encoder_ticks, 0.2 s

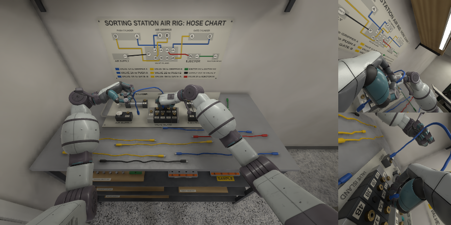R joints 45 19 -35 88 65 -58 -68, 763 34 80, 48 21 -85, -2 97 23, 6, tips 19 45 152, 35 68 154, 9 75 155. L joints 32 14 12 91 95 -88 10, 651 177 243, -33 -92 -20, -90 37 -21, 0, tips 24 -47 134, 28 -65 136, 9 -56 78. Torso joints 560. Base. Head 0 45. Camera 120 0 663, 71 0 -71, 0 -100 0
2564,2263,1654,3048,2790,1385,1276,6,19,45,152,35,68,154,9,75,155,2411,2203,2182,3082,3128,1052,2157,0,24,-47,134,28,-65,136,9,-56,78,560,0,0,2048,2047,2559

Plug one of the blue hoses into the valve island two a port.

2568,2266,1654,3064,2786,1376,1294,29,21,31,153,34,85,154,9,86,154,2409,2203,2182,3082,3128,1052,2156,0,28,-70,120,33,-43,120,9,-55,79,560,0,0,2048,2048,2559
